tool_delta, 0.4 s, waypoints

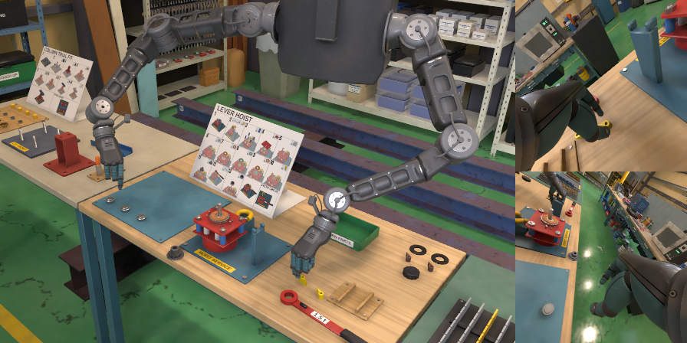R -411 773 1398, 0 100 0, 41 0 -91, 26, tips 15 18 124, 15 76 125, 6 43 74, -10 40 66. L 145 916 1159, 1 100 1, 72 -1 70, 13, tips 15 -27 124, 15 -66 125, 6 -43 74, -10 -40 67. Base. Camera 947, 1 46 89, 100 -2 0

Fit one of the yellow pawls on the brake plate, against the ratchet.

R500500500500500500501t500500500i500501500m500500500r500500500 L499501515500500500500t500500500i500500500m500500500r500500500 B500500500
